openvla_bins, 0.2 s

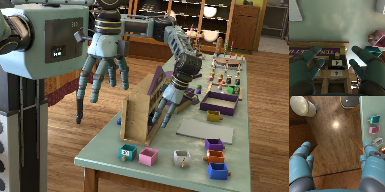R -95 -17 867, -9 94 32, 49 -24 84, 112, tips 19 -66 131, 19 66 131, -19 66 131, -19 -66 131. L 62 78 1307, -40 84 36, -24 29 -93, 66, tips 19 40 131, 19 -42 131, -19 -38 131, -19 38 131. Base. Camera 582, 9 -94 -32

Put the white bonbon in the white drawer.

128 128 128 128 128 128 255 128 128 128 128 128 128 128 128 128 128 128 128 136 126 136 127 140 133 135 128 127 128 128 127 128 128 128 128 128 128 128 128 128 128
